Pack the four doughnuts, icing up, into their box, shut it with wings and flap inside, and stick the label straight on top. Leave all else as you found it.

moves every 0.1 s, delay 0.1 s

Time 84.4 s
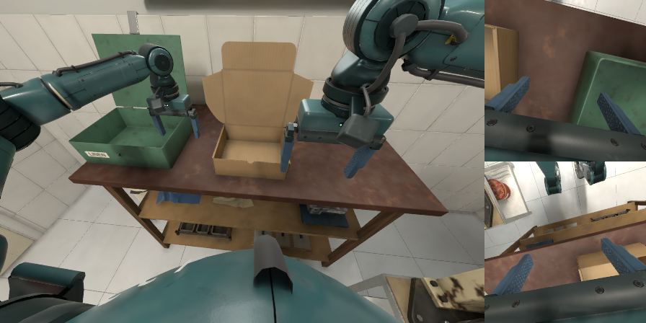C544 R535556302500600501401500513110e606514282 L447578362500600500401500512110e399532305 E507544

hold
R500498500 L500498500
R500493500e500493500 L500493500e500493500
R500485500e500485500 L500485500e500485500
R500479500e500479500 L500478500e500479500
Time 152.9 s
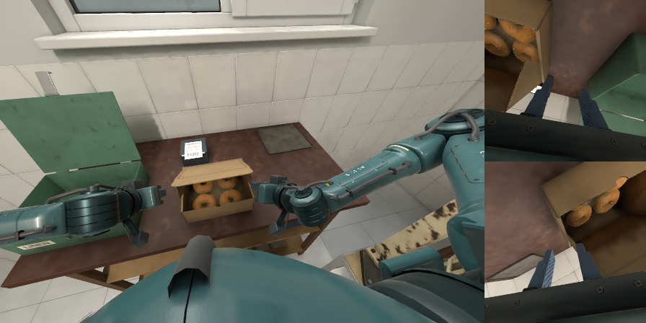C545 R514604330462562569408468478036e600543309 L432601320491577563403507478050e372543253 E487545

R511499503486496512500e532488468 L494487547481501493500
R509499503486497512504e527491471 L499488547482502494521
R506497501486497512500e521496474 L507491546484502495500
R504495500486496512500e518498476 L517494546487501495500
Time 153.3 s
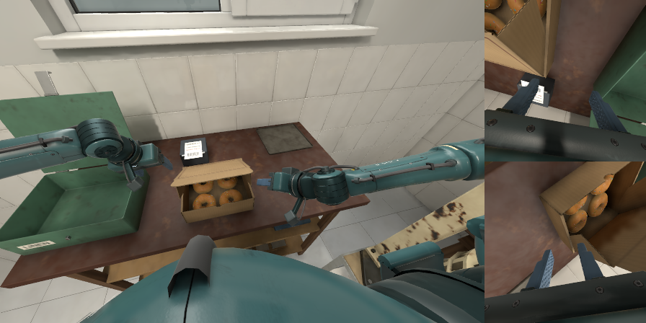C545 R518604331446567551417446484040e617538293 L431595343502592538403511478084e380534267 E487545

R502494499486496512500e513497482 L528500543490501496500
R501493498486496512500e509496487 L534504541492501497500
R499493498487496511500 L535507536492501498500
R498493498488497511500e502493496 L533507533493500498500e527506520
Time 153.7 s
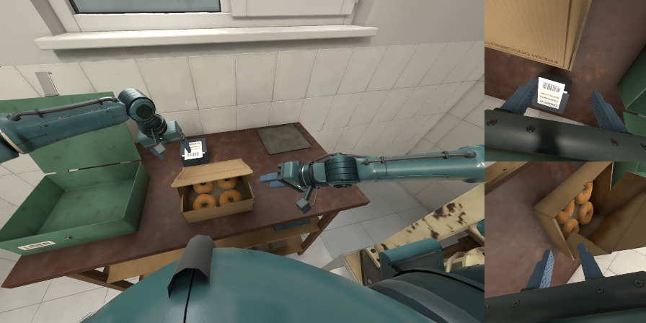C545 R519602331433565536428431491040e621538287 L442596358507596526403513478084e393535281 E487545

R497493498488498510500e501495498 L532510527495500499500e543511526
R497493497489498509500e501498498 L531514521497500500500e541511521
R497492498490497508500e501502498 L532517517
R497491497489497509500 L528516514
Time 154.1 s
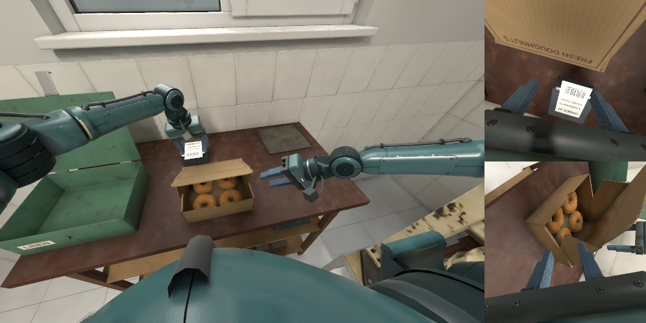C545 R518598330423559522439420502040e621536285 L457600370510598519403514478084e415539294 E487545

R495489496487496511500 L526516511
R495488496486496512500 L517511507
R495487496486497513500 L507505503
R495487496486497513500
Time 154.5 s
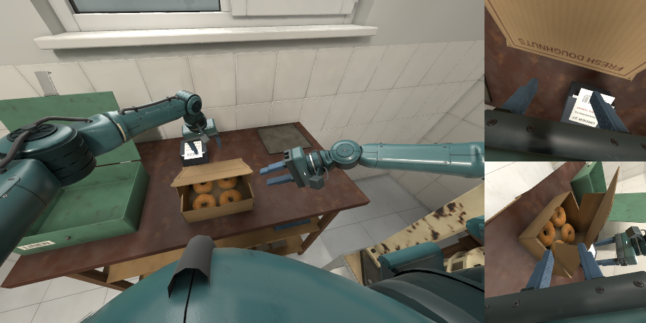C545 R516594329414550509451414513040e622539285 L465605373509598519403514478084e424542297 E487545

R495488497486496512500 L499500500
R495489497486496512500
R495489497486497512500e497513503
R495489497486497512500e497523500
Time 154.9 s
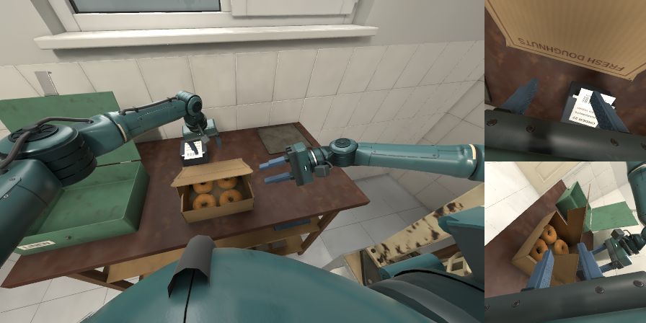C545 R514588327405532495468411532040e621544286 L465605373509598520403514478084e424543297 E487545

R495490497487496512500e497528498
R496491498487497512500e496529497
R496490498486497512500e494533496
R497491499487497510500e494530495
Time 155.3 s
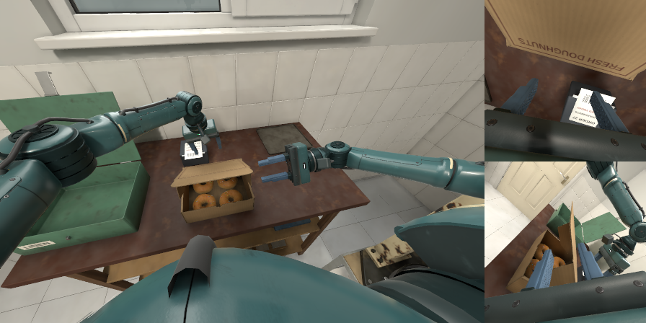C545 R512584327402515486480413546040e620553285 L465605373509598520403514478084e424543297 E487545

R498493499490498508500e495522496
R499496499495499506500e497514497
Re498507499
hold
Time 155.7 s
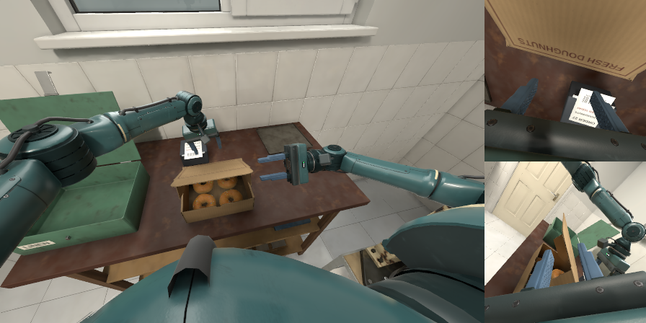C545 R512582326402503482488418556040e617563284 L465605373509598520403514478084e424542297 E487545

hold
R498500500 L500502500
R490500498 L500509500
R481501497e491515504 L500517499
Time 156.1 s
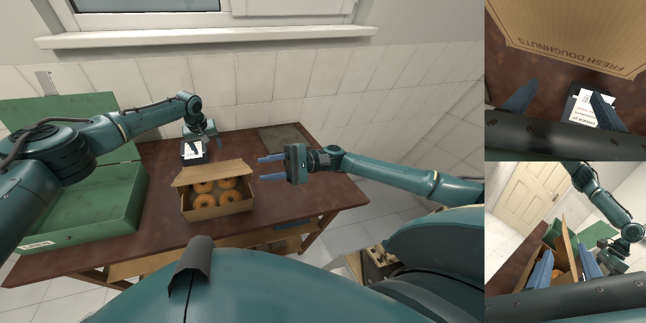C545 R511582326402503482488418555040e617563284 L465606373509598520403514478084e424543297 E487545

R477502496e488520504 L500521499
R479502497500500500460e489518503 L501521499
R488500498e493510502 L501521499
L501522498
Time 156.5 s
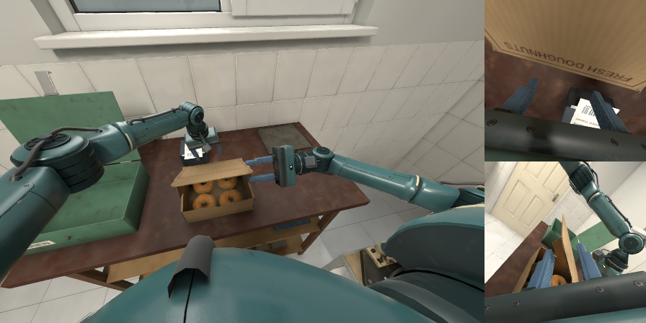C545 R502582325402503482488418555032e613570285 L465614373509598520403514478084e425547297 E487545

R500500500 L500520499
L500517499
L500510499
hold
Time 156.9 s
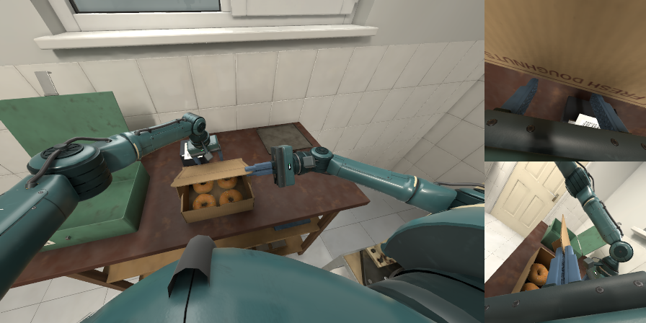C545 R502582325402503482488418555001e612571286 L465622372509598520403514478084e427551296 E487545

hold
hold
R500502499504500501500e499505497
R500504498509500502500e498511493
R500505497514500503500e497515490
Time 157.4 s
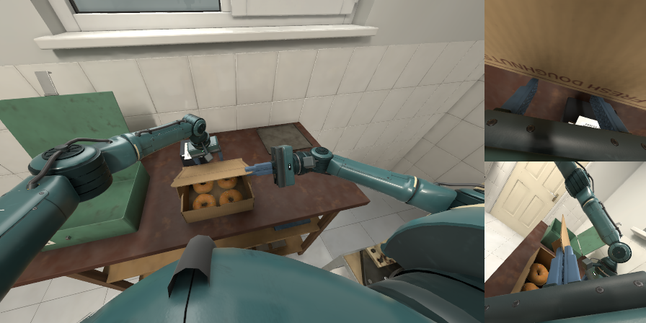C545 R502583324402503482488416554001e612571285 L465623372509598520403514478084e427552296 E487545

R500506497517500504500e496517489
R500507497518500504500e494518489
R500507498518500504500e493518489
R500507499519500504500
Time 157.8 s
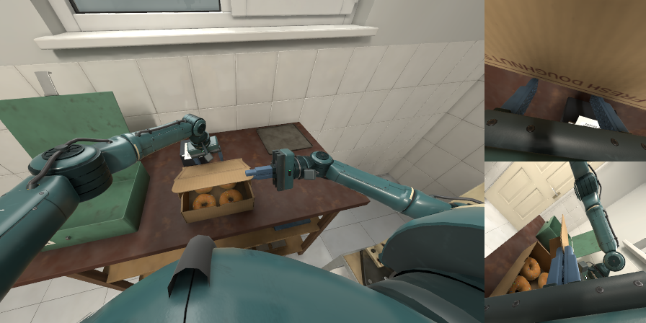C545 R502585323402502483493406533001e611578281 L465623372509598520403514478084e427552296 E487545

R500508499519500504500
R500508500519500505500
R500507500519500504500
R500507500518500504500
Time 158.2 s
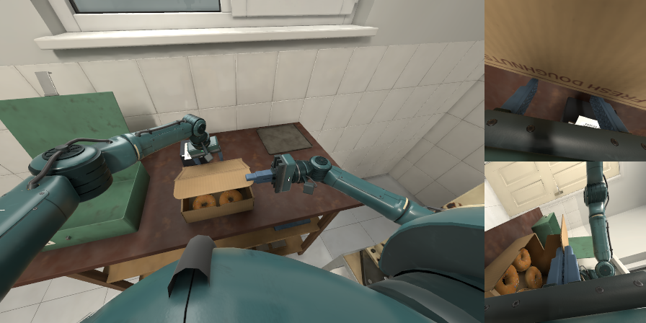C545 R502588323401500483499400506001e608584277 L465623372509598520403514478084e427552296 E487545

R500507501518500504500
R499508501519500505500
R499507502519500505500
R499507503518500504500
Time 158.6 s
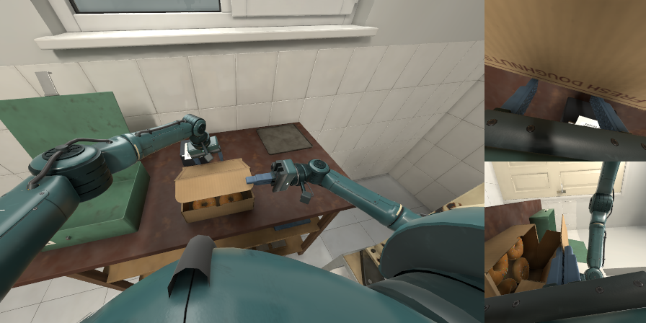C545 R502592323402499483505402479001e605588275 L465623372509598520403514478084e427552296 E487545

R499507503518500504500
R499507503519500504500e493507498
R499507504519501505500e493507499
R499506504519500505500
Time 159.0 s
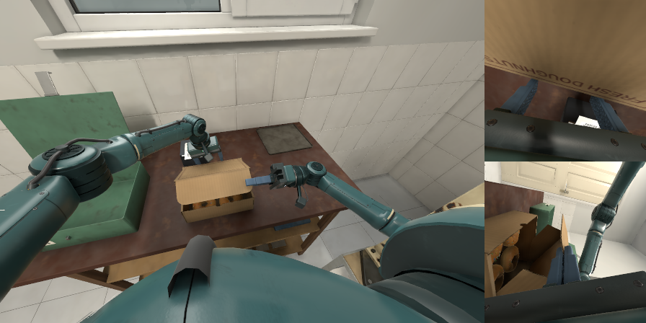C545 R502595324402498482511414450001e601593274 L465623372509598520403514478084e427552296 E487545

R499506505518500504500
R499505505518500504500
R499505505518501505500
R499505506518500505500
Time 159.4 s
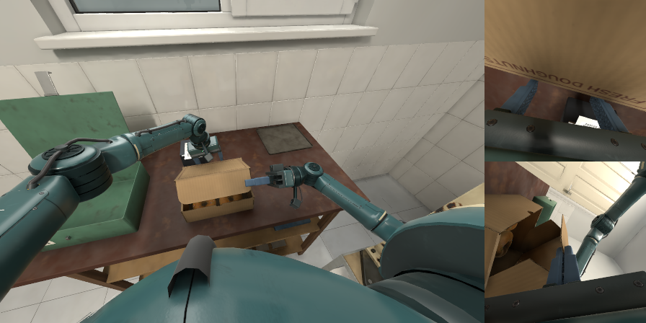C545 R501597326402496481516431429001e597596274 L465623372509598520403514478084e427552296 E487545

R498504506518500504500
R498503505515500504500
R499502503509500503500
R500500499499501500500
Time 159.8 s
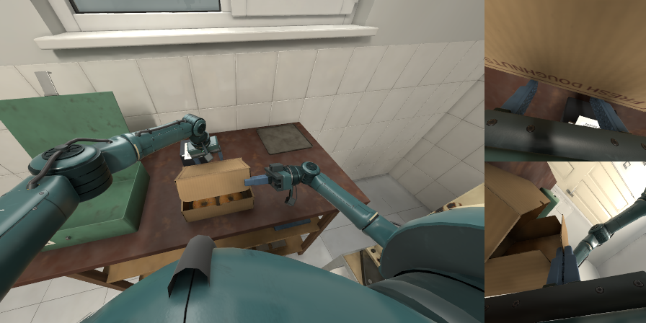C545 R501599328402496480519449416001e594598274 L465623372509598520403514478084e427552296 E487545

R501497496489501498515
R502494493484500497500
R502492491484500497527
R502493492486500497500e513492498
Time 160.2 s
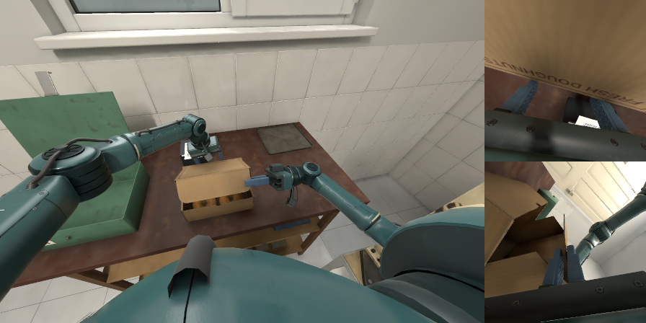C545 R501597326402496481517438424017e597597273 L465623372509598520403514478084e427552296 E487545

R502494493488500497518
R502494496489500498500
R505495497491500498500
R515497500495500499500
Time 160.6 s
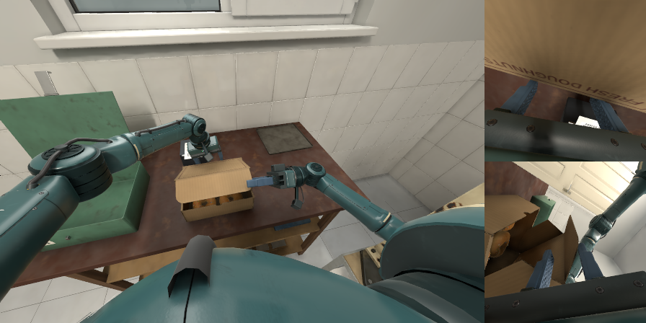C545 R502594324402496482514424436040e601594272 L465622372509598520403514478084e427552296 E487545

R523498503498500499495
R523497503501501497500
R517494502504503494488
R511490501507505490500
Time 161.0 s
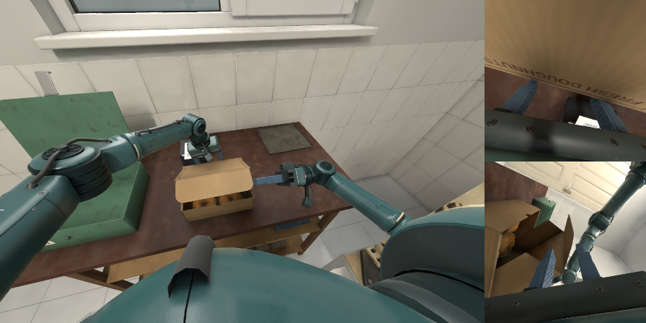C545 R511593325401500484511423437030e607589270 L465622372509598520403514478084e427552296 E487545

R507487500508507487487
R505486499508507485500
R504487500509507485486e524462503
R503487500509508485500e522460504
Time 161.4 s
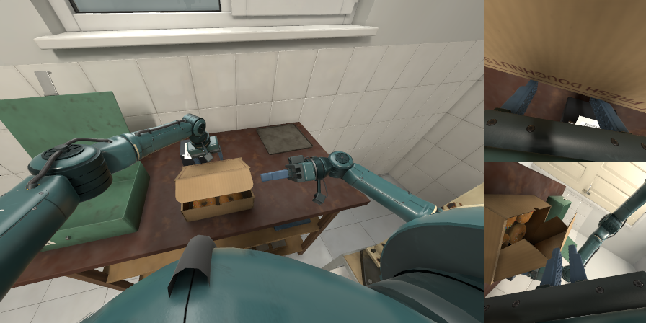C545 R514588325402521494489431429008e617575270 L465622372509598520403514478084e427552296 E487545

R501489499509508485500
R490491498508508485500
R479494497508507485500
R471496496509507485500e488498528
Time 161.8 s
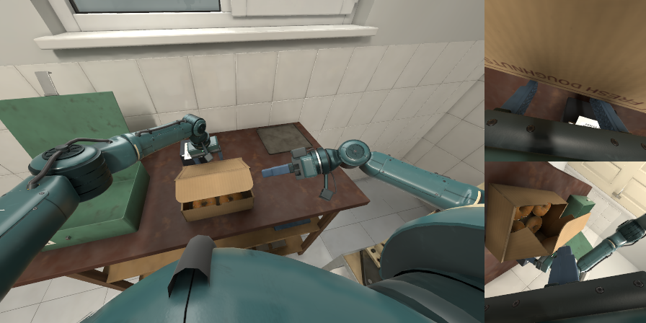C545 R511583324410542509467445423000e621564275 L465623372509598520403514478084e427552296 E487545

R467498496509508485500e477512534
R466498496509508486500e466525537
R466499497509509485500e453531541
R469500499509509485500
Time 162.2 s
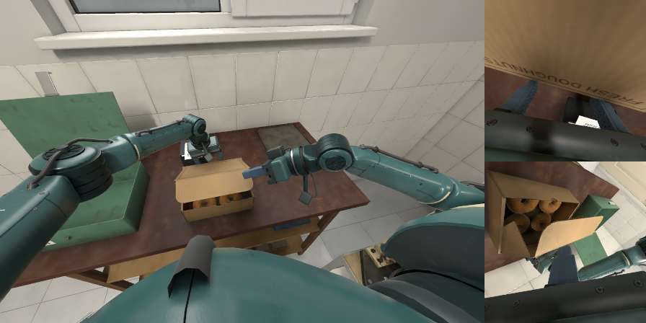C545 R497583322422558525449465422000e607573291 L465623372509598520403514478084e427552296 E487545

R471501499509509486500
R473504498509508486500
R474505498509508485500
R478504498507507487500
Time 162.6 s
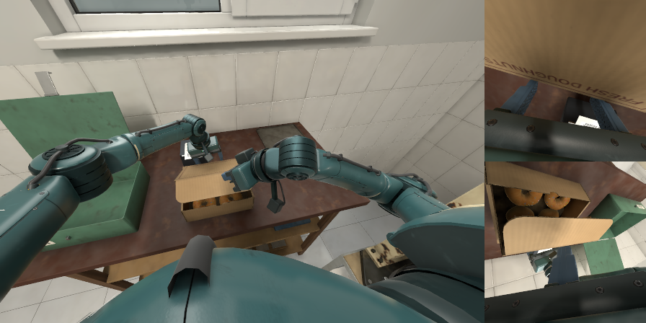C545 R486583321438567540436484425000e589579303 L465623372509598520403514478084e427552296 E487545

R485503498505505491500
R493502499503503495500
hold
hold
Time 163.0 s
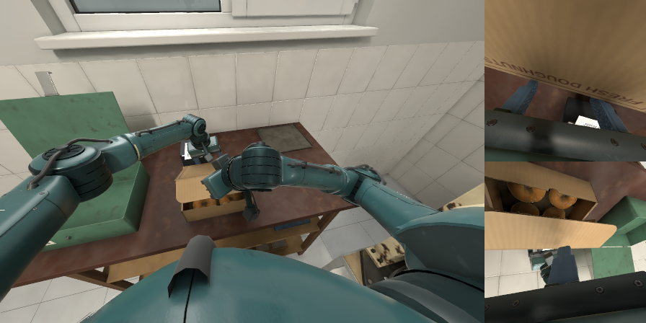C545 R479585320451572550429500430000e571580310 L465623372509598520403514478084e427552296 E487545

R500500500
R500502500
R499509503 L501500497
R499517505 L501500494
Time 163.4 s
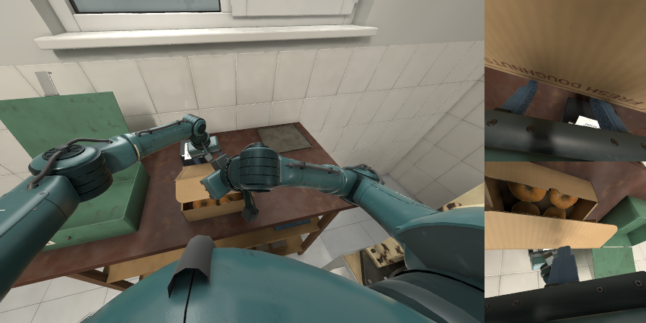C545 R479585320451572550429500430000e571580310 L465623372509598520403514478084e427552296 E487545

R499518504500499500500 L501500495
R500516502
R500514502 L501501499
R500514502
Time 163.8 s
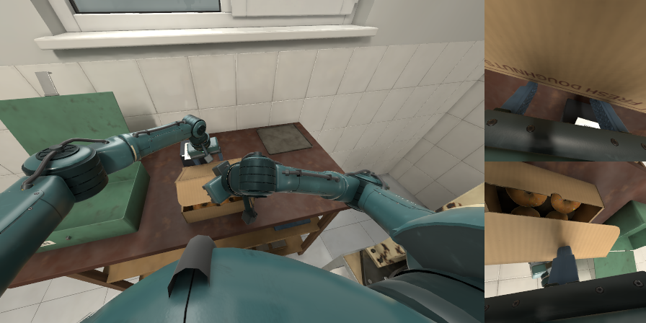C545 R479593322451572549429500429000e574583306 L465623371509598520403513478084e425552296 E487545

R499514504
R499514506
R499514506
R499514505
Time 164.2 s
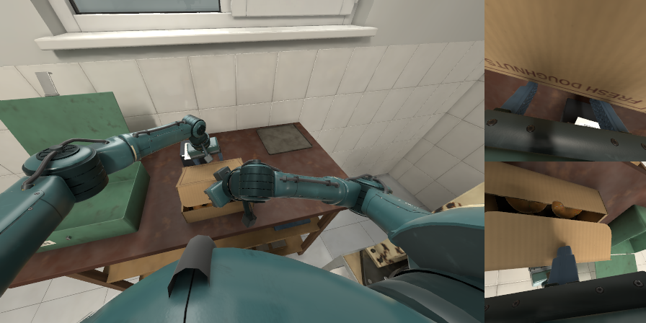C545 R478598323450572549430500429000e576585305 L465623371509597520403513478084e425552296 E487545

R499515504
R500516503
R500516502500501500500e504503496
R500517501
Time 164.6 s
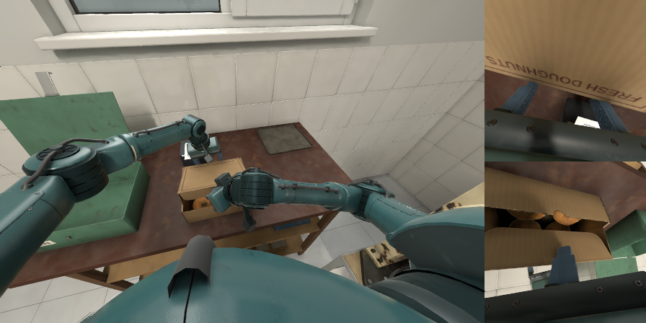C545 R479603322450572549430500429000e577586303 L465622371509597521403513478084e425552296 E487545

R500517500
R500517500
R500517500
R500516500
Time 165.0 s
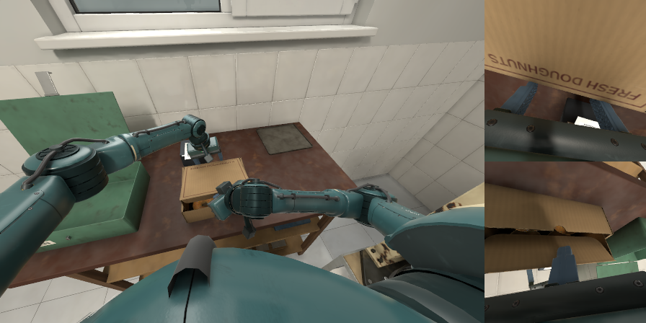C545 R479611320451572549429500429000e579589299 L465622371509598520403513478084e425552296 E487545

R500510501
hold
hold
hold
R503495494 L501489500
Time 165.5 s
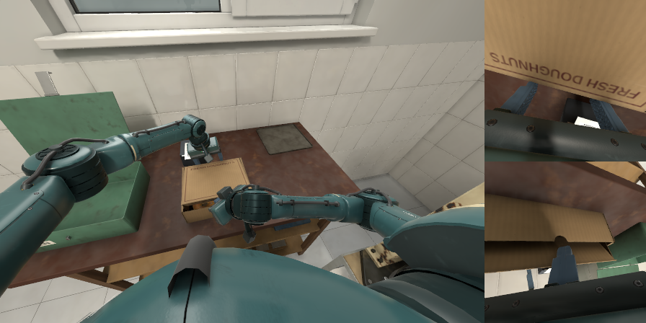C545 R479613320451572549429500429000e580590298 L465622371509598520403513478084e425552296 E487545

R507490486500500499500 L500475501
R517490484497497497500 L499466500e492479502
R526492487494493493500e522482506 L498469497500502500491
R533491495492490490500 L499479493500508501500
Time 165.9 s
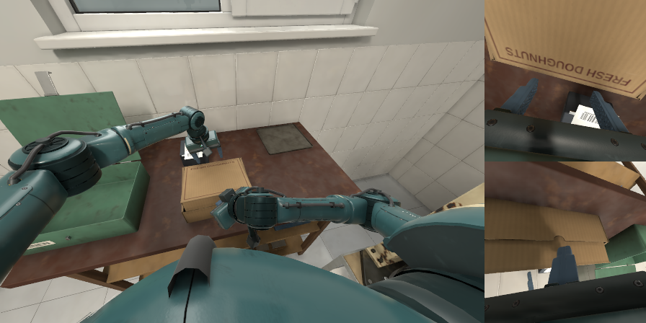C545 R483610315451574547430500428000e582589298 L465614371509598520403514478084e423547296 E487545

R535488503491489489500 L500488488499514501481
R532484516491487489500 L501494483499518502500
R526480528492486489500 L501495480499519502488
R520482539494486490500 L501497478499519502500
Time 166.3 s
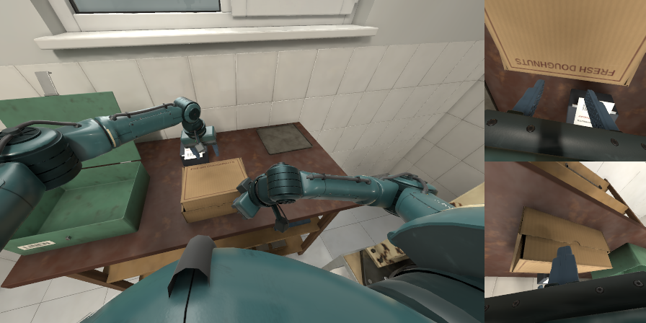C545 R497606316457585530443501418000e594576301 L465607366511598518401512496065e418543295 E487545

R517487545495485491500 L500498478499519502489
R515495549496485491500 L501498478499520502500
R513500550497485492500 L501497478499519502489
R511504550497484492500 L501497479499519502500
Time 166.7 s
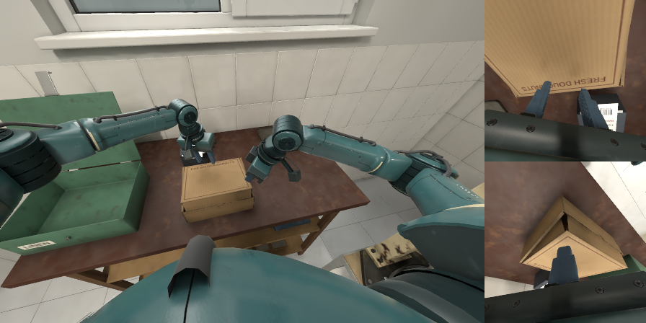C545 R505600337466593513464500407000e593564308 L466606355512598513404508528041e410541292 E487545

R511505549497485490500 L501497479499519502489e491495496
R510505543498487488500 L501497478499519502500e491492496
R510504535498490486500 L500496478499519502489e490494495
R507503522497493488500 L501497478499519502500
